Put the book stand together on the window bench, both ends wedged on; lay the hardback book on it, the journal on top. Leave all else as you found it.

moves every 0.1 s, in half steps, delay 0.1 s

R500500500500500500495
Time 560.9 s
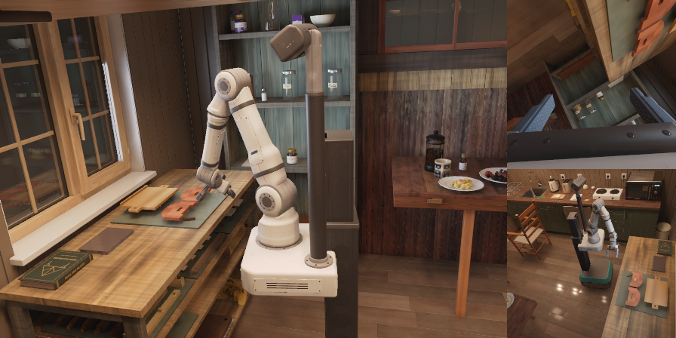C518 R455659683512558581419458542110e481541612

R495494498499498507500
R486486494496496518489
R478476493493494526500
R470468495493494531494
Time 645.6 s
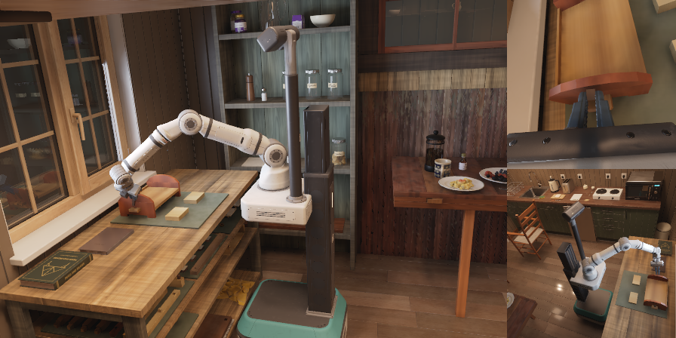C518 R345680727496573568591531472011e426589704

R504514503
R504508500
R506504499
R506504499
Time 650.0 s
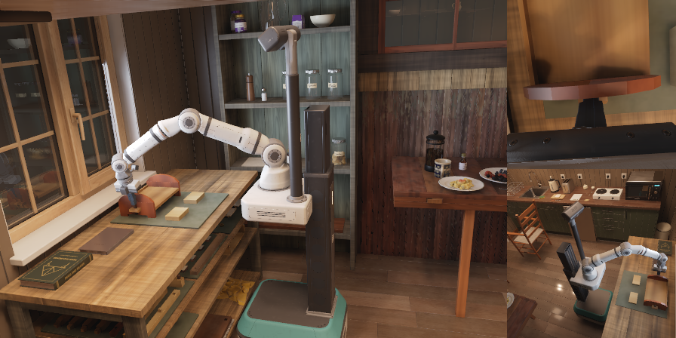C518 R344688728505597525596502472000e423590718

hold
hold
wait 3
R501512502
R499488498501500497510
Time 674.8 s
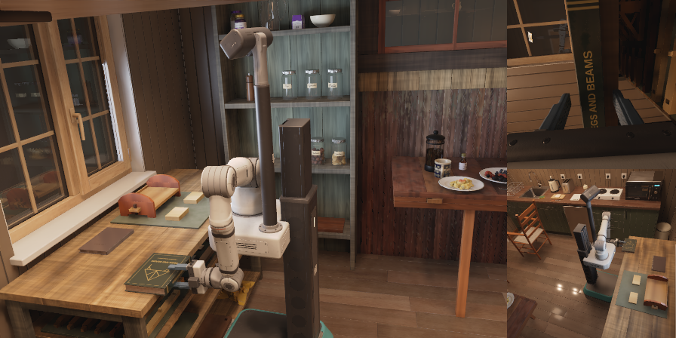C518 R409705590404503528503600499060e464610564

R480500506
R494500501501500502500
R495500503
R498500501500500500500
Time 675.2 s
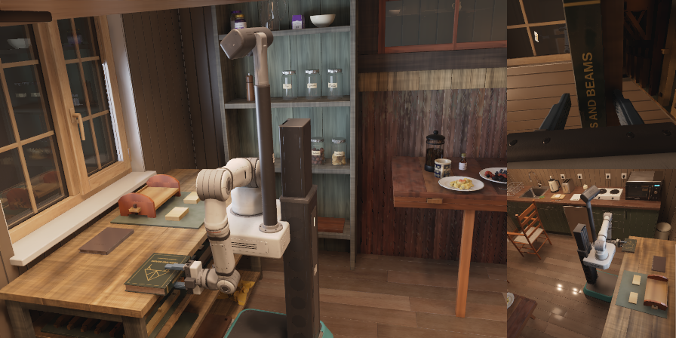C518 R407705591404501528501600500060e462612564

hold
hold
hold
R500500500500500500460
R500500500500500500460
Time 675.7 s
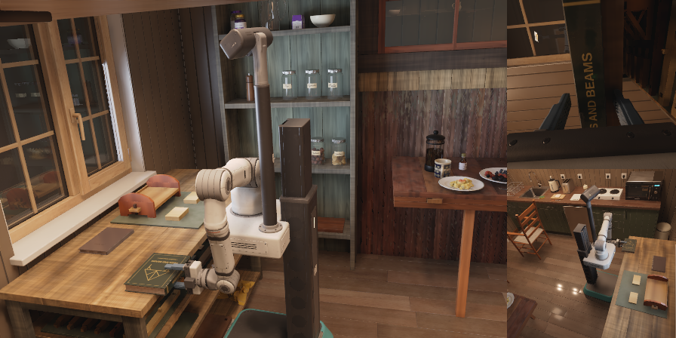C518 R407705591404501528501600500060e462611564

R500500500500500500460
R500500500500500500460
R500500500500500500460
R500500500500500500460
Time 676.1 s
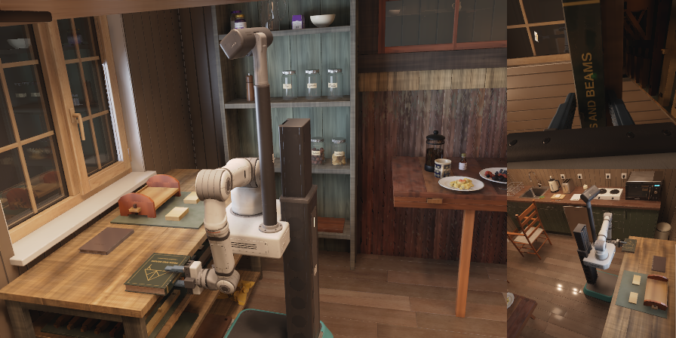C518 R407705591404501528501600500040e462612564

hold
hold
hold
hold
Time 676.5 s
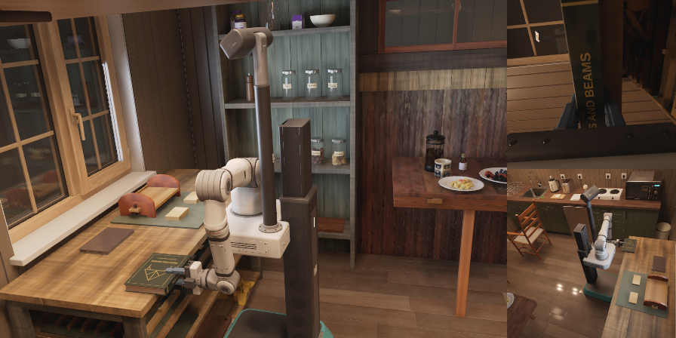C518 R407705591404500528500600500030e462612564

R500490500
R500476500
R500462500
R501458502
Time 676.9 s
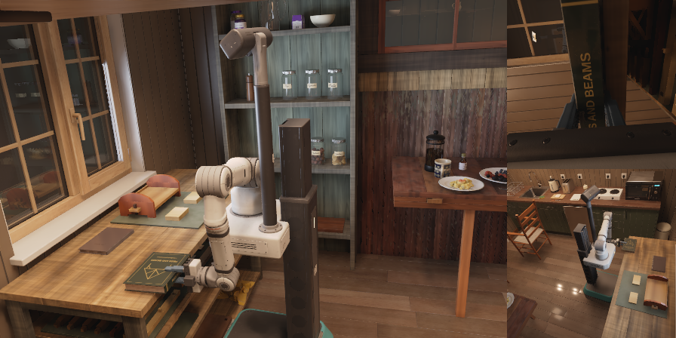C518 R407702591404503528503600499030e462609564

R501458502
R500460500
R502470499
hold
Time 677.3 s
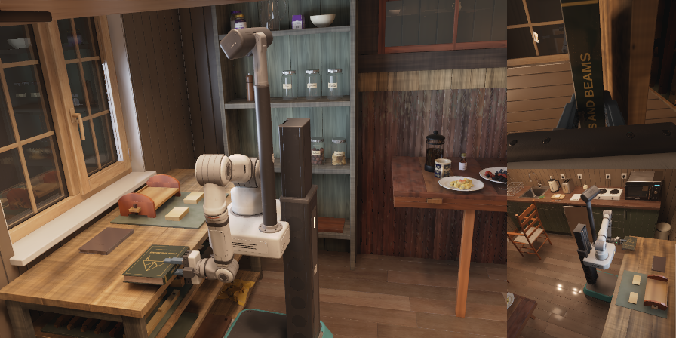C518 R407694591404503528503600499030e463599567

R500494500
R500496500503500505500
hold
hold
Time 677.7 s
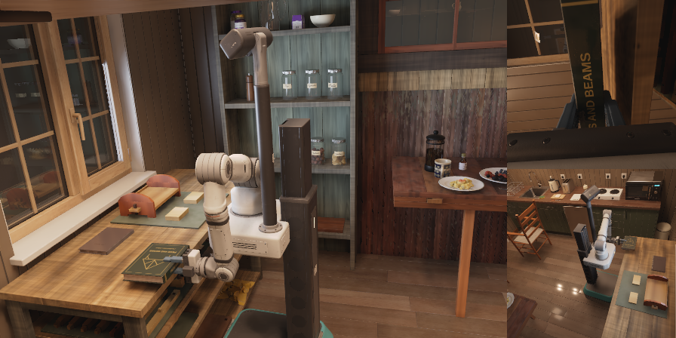C518 R407694591404502528502600500030e463599567

R494476523
R483454545501500502500
R465446562
R447450566500502500500
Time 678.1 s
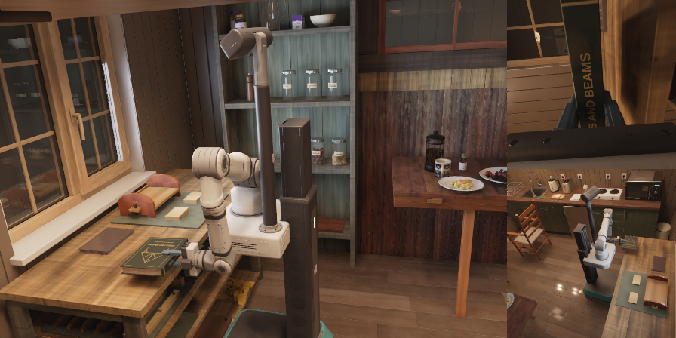C518 R403687599404502527502600499030e457593572

R432458565
R425462564500502500500
R424468562500502500500
R423470565500502500500
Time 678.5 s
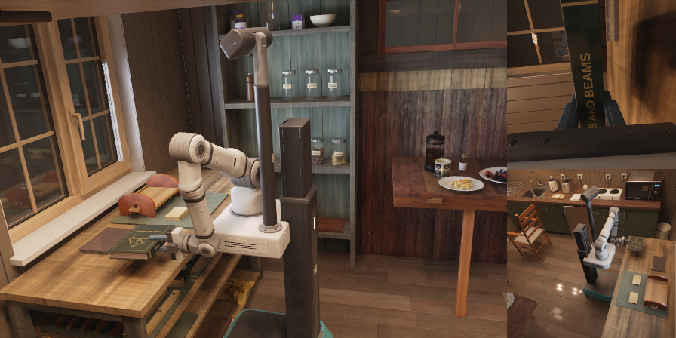C518 R387679612404505528505600498030e438583586

R425474569500502500500
R426476570500500500500
R429478571
R430480573501502502500
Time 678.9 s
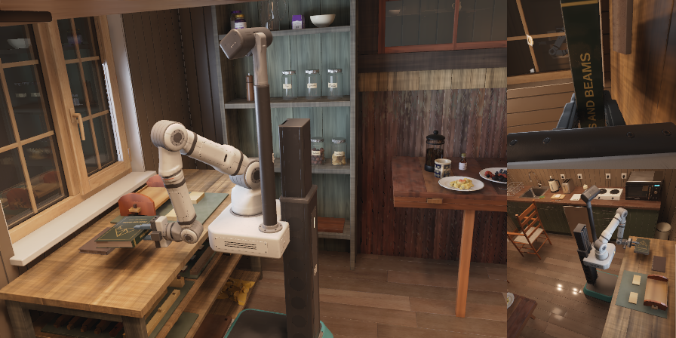C518 R373675626404508527507600498030e425578601

R432480576500502500500
R436480581500502500500
R444476586500502500500
R452476589500502500500
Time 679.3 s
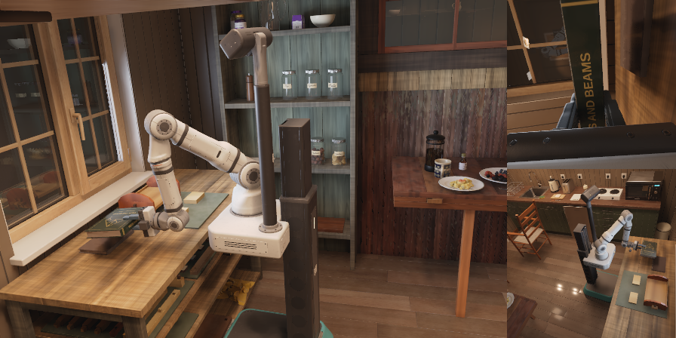C518 R359672643404510528510599497030e414573622

R458472592
R462472595501502502500
R470470597500502500500
R479468597500500500500
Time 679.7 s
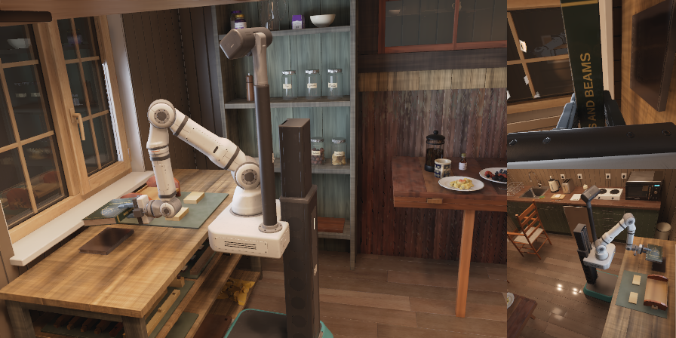C518 R349666666405513528512599496030e412565650

R487468600500500500500
R492468601
R503468600503502501500
R512468600502502499500
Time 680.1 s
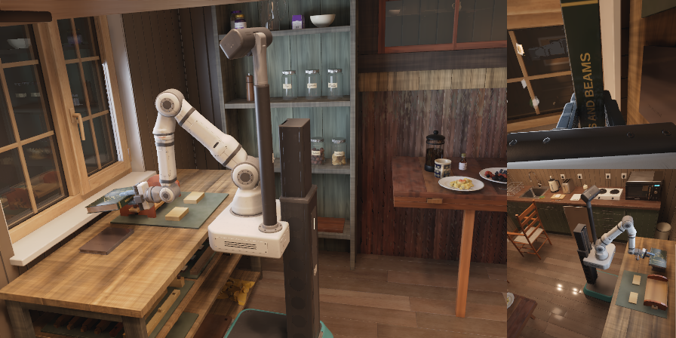C518 R347660688405515527515599496030e418559669

R520466598500502500500
R526466597501502502500
R536474594501502502500
R544486592500502500500
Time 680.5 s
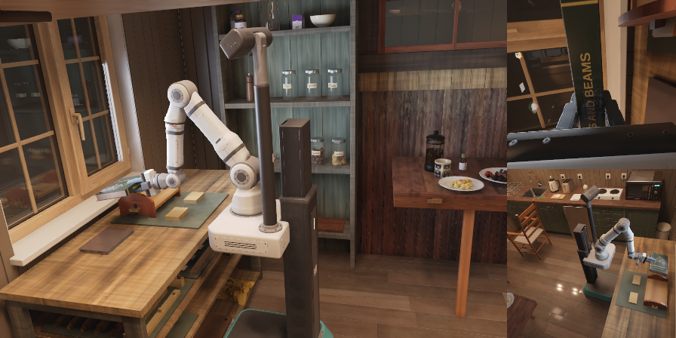C518 R351655706405518527517598495030e427555680

R555504584
R560520572500502500500
R554526555
R541518539501502502500
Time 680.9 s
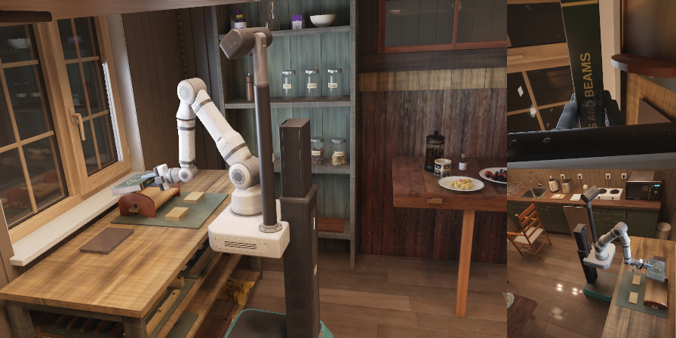C518 R363658724406520527519598494030e434555694

R522510520
hold
hold
hold
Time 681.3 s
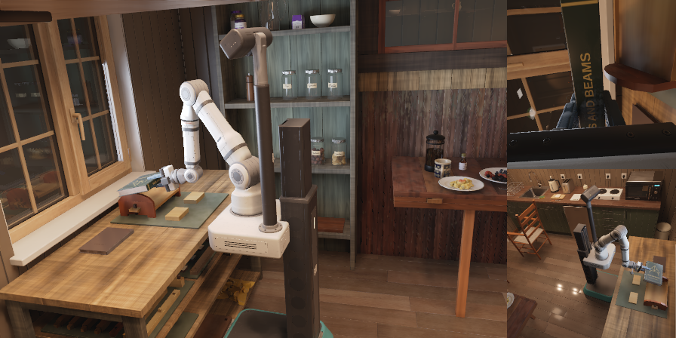C518 R367661728406520528520598494030e435557700

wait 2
R500494500
R500492500
hold
R502494499
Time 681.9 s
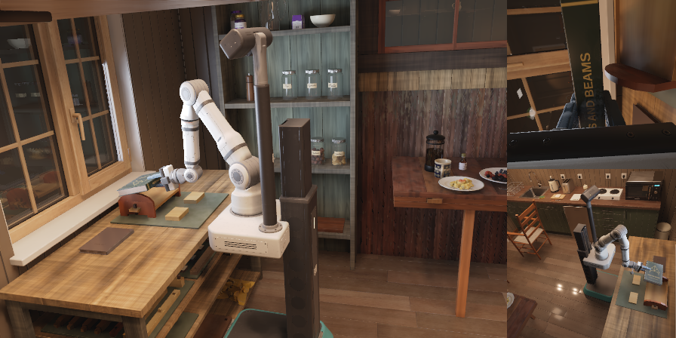C518 R366660728406520528520598494030e435557699

hold
hold
R515496528
R530498557
R541498582
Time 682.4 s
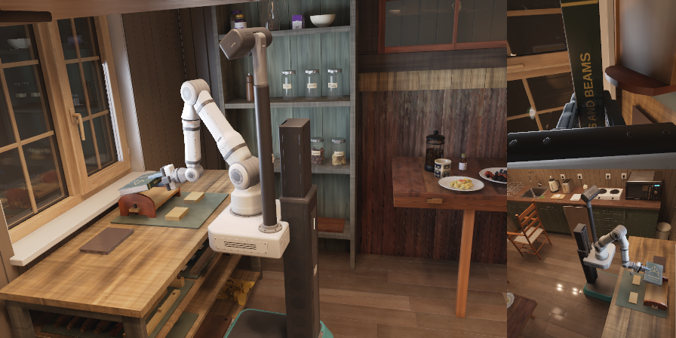C518 R368660731406520528520598494030e436557701

R545500589
R546506591
R542516584503502505500
R523538558505502509500
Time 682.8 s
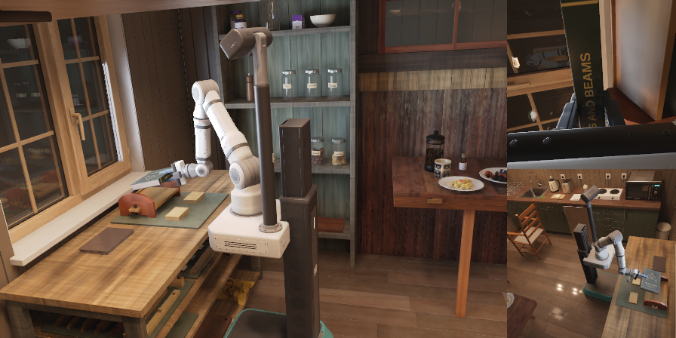C518 R379663753406520528519598495030e447561716

R507560530504502512500
R497564511503500510500
R496554505502500508500
R497540499503500505500
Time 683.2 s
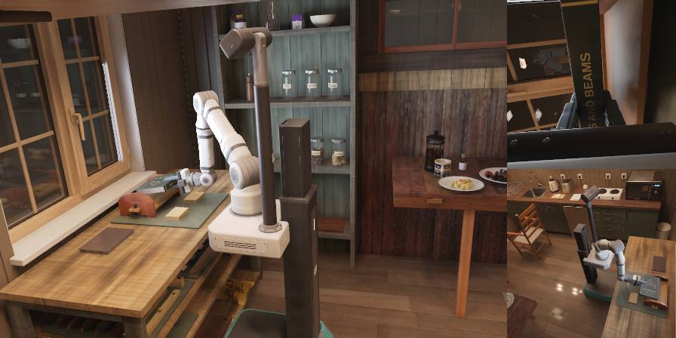C518 R379676757405514528513599496030e442575728

R499534498
R502528499
R502528499500498500540
R500514500500498500540
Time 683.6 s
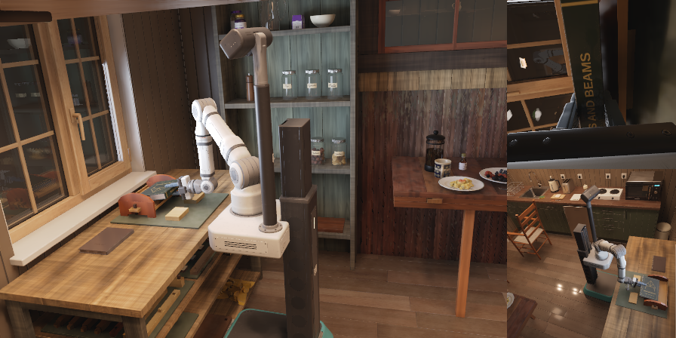C518 R379684757405515528514599496030e439582732

R500502500501500502540
R502498499499500503540
R501498497498500501534
R502498499500500500500
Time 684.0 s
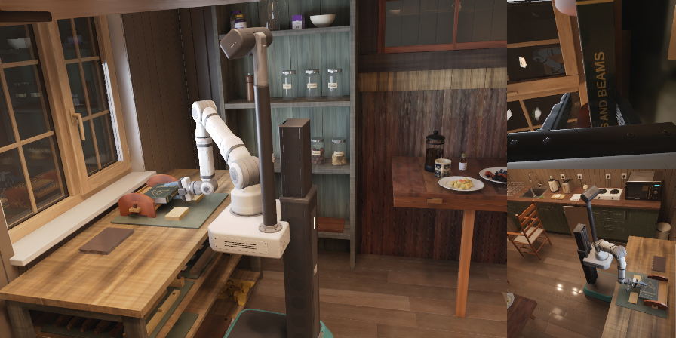C518 R379684757405514528513599496062e439583733

hold
R502498499
R504498498
R515500494
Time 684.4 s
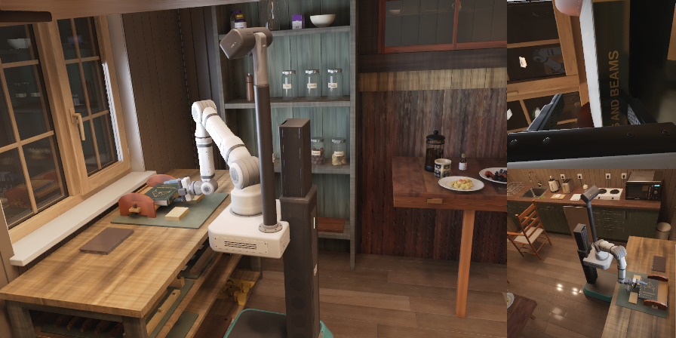C518 R379684757405514528513599497081e439583733

R529502491
R543500487
R550500483
R551500485
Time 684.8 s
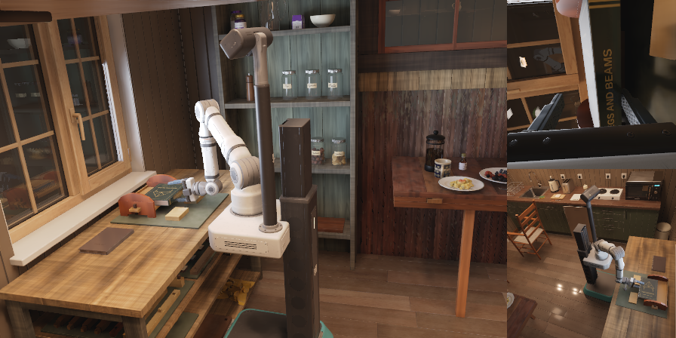C518 R386685755405514528513599496080e442583735

R544496488
R526484498
R508470507
R498466510
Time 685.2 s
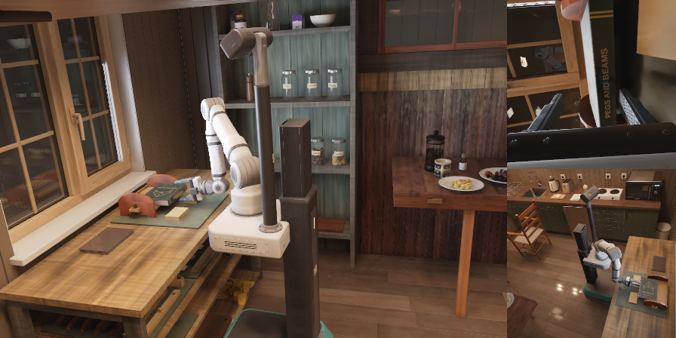C518 R393682754405514528513599496080e449582737

R497468511
R487480509
R476492510
R469500510
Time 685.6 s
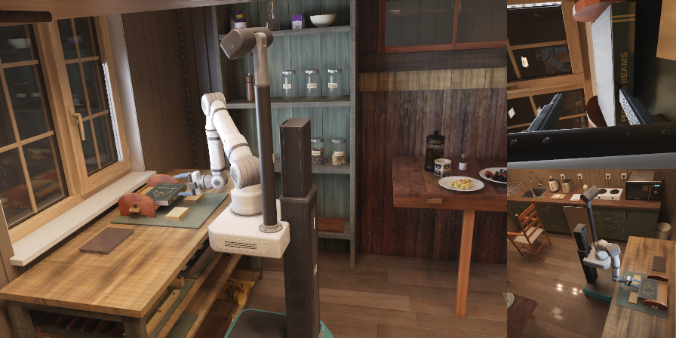C518 R391677756405514528514599496080e449576733

R467500510
R461500511
R459500512
R457500513
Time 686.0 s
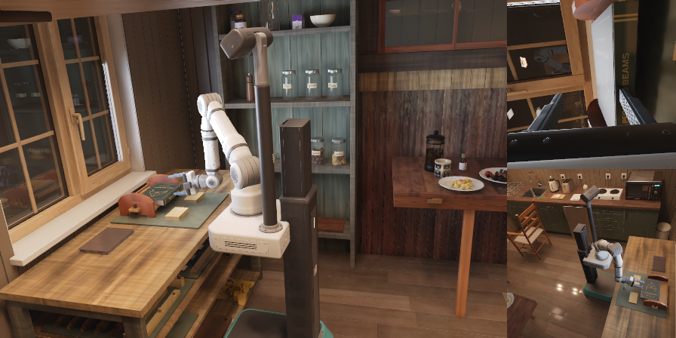C518 R385677758405514528514599496080e446576731

R457502513
R459502512
R464502510
R477500508
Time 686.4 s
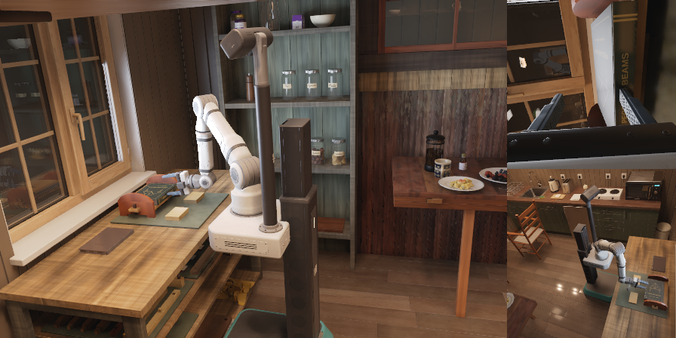C518 R376677760405514528514599496080e441577729

R490500503
hold
hold
R525494491
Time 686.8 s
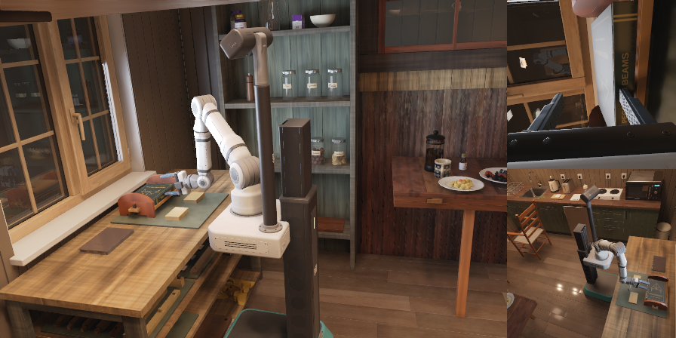C518 R375677761405514528514599496080e440577729

R547486482502500499500
R544480472510502493500
R523480466519502485503
R498482462526502480500
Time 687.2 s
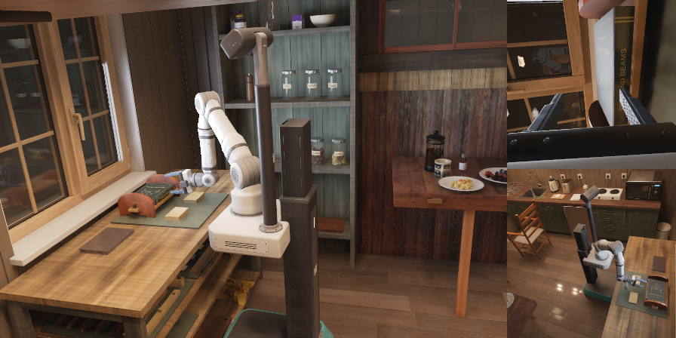C518 R382674756406516529517598501080e444573728

R481482465527500479504
R473482467529500478500
R472482465529500478500
R472482465529498478500
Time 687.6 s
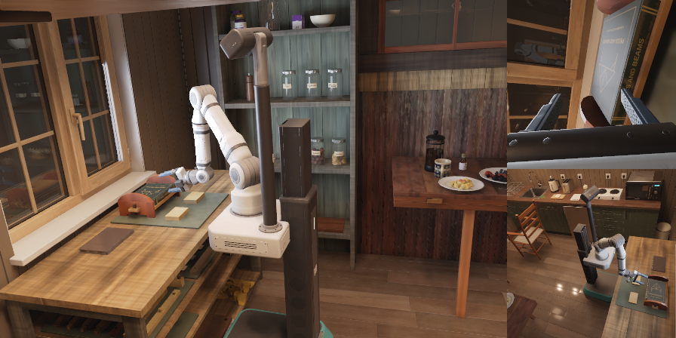C518 R377670748410525535535591524084e440563714

R472482463529496478503
R470484464529496478500
R469486462529496478500
R468488460526496477500
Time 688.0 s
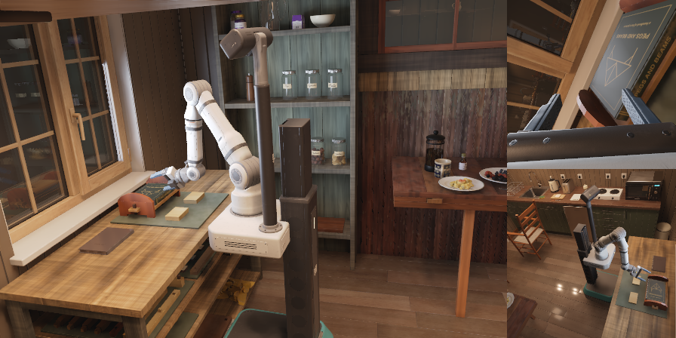C518 R371666741413531539546579541087e438558705

R467492459526494477504
R465496455525494475500
R464498453525492475500
R462500450525490475500
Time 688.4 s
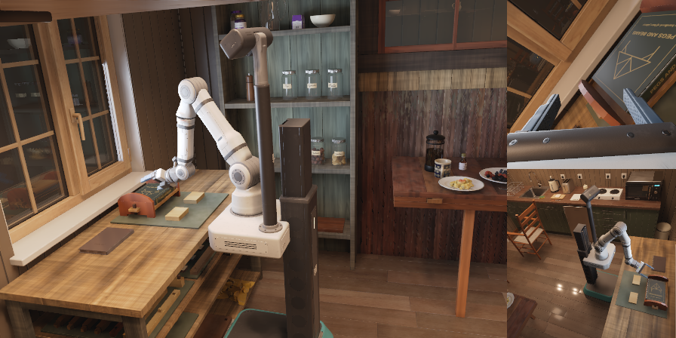C518 R364665731418538542557560557091e435554693

R462502450525490474503
R459502447523490475500
R457502444523488475500
R453502441522488473500
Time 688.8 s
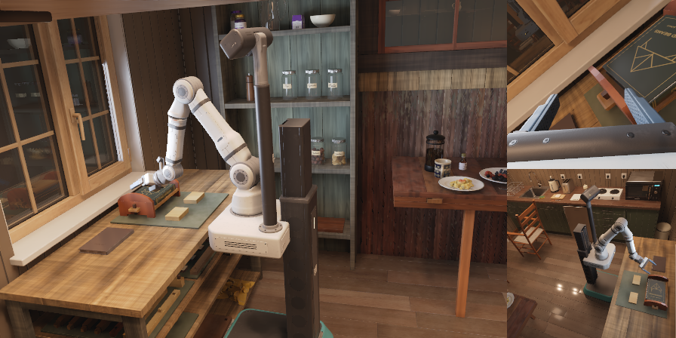C518 R355665720422545544561537570094e432552682

R450502438519486472504
R447504433516484471500
R445508429514484470500
R443516426509482470500
